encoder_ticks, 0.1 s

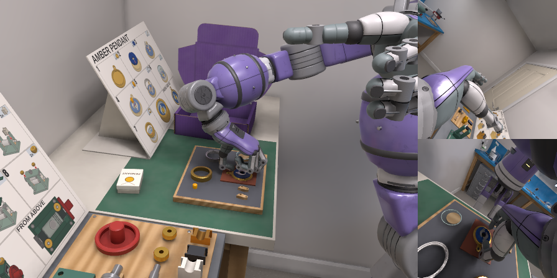R joints 79 16 -75 51 94 -109 -134, 446 -113 28, -4 1 -100, -98 18 4, 18, tips 17 23 107, 17 70 108, 6 43 74, -10 40 66. L joints 49 12 -8 139 -56 -98 102, 434 349 458, 93 36 -2, 36 -93 -3, 96, tips 15 12 123, 21 -106 124, 4 -106 125, -13 -107 122. Torso joints 511. Base. Camera 536 660 540, -1 -88 -48, -100 -2 5
2942,2231,1192,2623,3121,813,520,18,17,23,107,17,70,108,6,43,74,-10,40,66,2602,2186,1953,3632,1408,930,3205,96,15,12,123,21,-106,124,4,-106,125,-13,-107,122,511,0,0,2048

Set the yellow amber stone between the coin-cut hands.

2942,2232,1192,2625,3122,812,521,17,17,26,107,17,68,108,6,43,73,-10,40,66,2602,2186,1953,3632,1408,930,3205,96,15,12,123,21,-106,124,4,-106,125,-13,-107,122,511,0,0,2048
